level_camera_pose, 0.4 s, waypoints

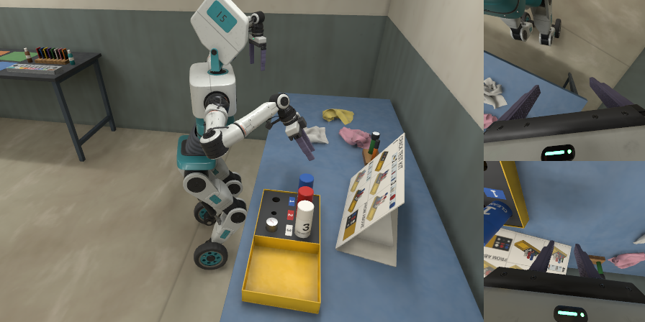R 271 737 1119, 53 84 -9, 19 -1 98, 52. L 81 630 1903, 0 100 0, -42 0 91, 128. Base. Camera 888, -1 57 82, 100 1 0
R568684530553584491519499598052 L520658726500600500458500591128 B500500500

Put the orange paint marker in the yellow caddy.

R602681551558582506490500600049
